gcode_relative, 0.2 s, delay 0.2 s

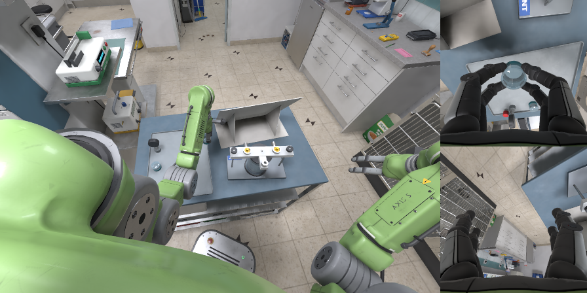R 494 -350 341, 41 -15 -90, 3 99 -15, 126, tips 18 -74 147, 18 74 147, -18 74 147, -18 -74 147. L 510 279 161, 0 1 -100, -95 -32 0, 23, tips 19 20 145, 18 -19 145, -18 -20 145, -18 20 145. Base. Head 23 57. Camera 98 28 825, 50 21 -84, 39 -92 0

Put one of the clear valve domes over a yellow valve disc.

T2 G91 G1 X7.6 Y-48.9 Z22.6 A0.0 B0.0 C-2.1 S8.0
